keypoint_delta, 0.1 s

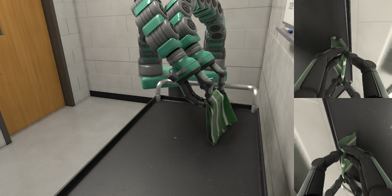R 167 265 583, 52 78 -34, -63 62 47, 0, tips 0 -8 145, 12 6 146, -12 7 147. L 231 266 669, 46 79 -40, 63 -61 -47, 0, tips 0 11 145, 12 -3 146, -12 -3 147. Camera 1252, -2 39 92, 100 6 0

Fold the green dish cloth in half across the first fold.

R461514527503496498503497498t500522487i500483491m500480490 L463513528503496498503497498t500478488i500517491m500519490
